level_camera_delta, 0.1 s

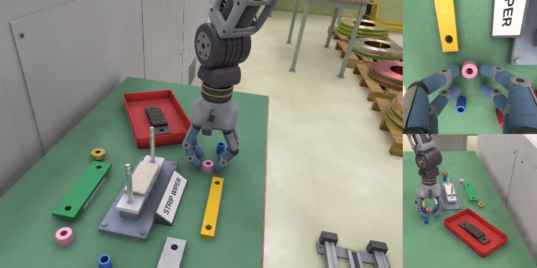R 44 414 549, -1 100 0, -98 -1 19, 30, tips 19 -23 146, 18 23 147, -18 24 147, -18 -23 147. Base. Camera 433, 3 54 84, 100 -6 0

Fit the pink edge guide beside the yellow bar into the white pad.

R500500500500500500492t500503500i500495500m500495500r500505500 B500500500
